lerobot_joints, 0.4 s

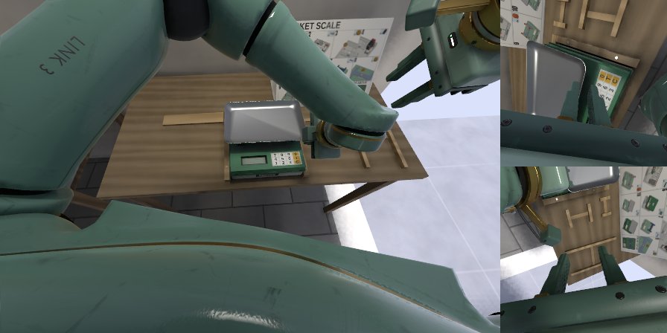R joints 127 54 -101 125 -116 100 -65, 436 -210 354, 34 3 -94, 91 26 34, 44. L joints 112 -15 -115 93 -131 92 9, 429 -96 185, 50 13 -86, -83 -21 -52, 14. Torso joints 351. Base. Camera 123 11 566, 44 8 -89, 19 -98 0
{"right_j1.pos": 127.4, "right_j2.pos": 53.6, "right_j3.pos": -101.3, "right_j4.pos": 125.1, "right_j5.pos": -116.1, "right_j6.pos": 99.7, "right_j7.pos": -65.1, "right_grip.pos": 40, "left_j1.pos": 111.8, "left_j2.pos": -15.3, "left_j3.pos": -115.0, "left_j4.pos": 93.2, "left_j5.pos": -130.7, "left_j6.pos": 92.1, "left_j7.pos": 8.7, "left_grip.pos": 13, "t1.pos": 350.5, "forward.pos": 0.0, "left.pos": 0.0, "turn_left.pos": 0.0}

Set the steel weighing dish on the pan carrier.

{"right_j1.pos": 127.4, "right_j2.pos": 53.6, "right_j3.pos": -101.3, "right_j4.pos": 125.1, "right_j5.pos": -116.1, "right_j6.pos": 99.7, "right_j7.pos": -65.1, "right_grip.pos": 40, "left_j1.pos": 111.7, "left_j2.pos": -16.1, "left_j3.pos": -114.8, "left_j4.pos": 91.9, "left_j5.pos": -130.5, "left_j6.pos": 92.1, "left_j7.pos": 8.2, "left_grip.pos": 13, "t1.pos": 350.5, "forward.pos": 0.0, "left.pos": 0.0, "turn_left.pos": 0.0}
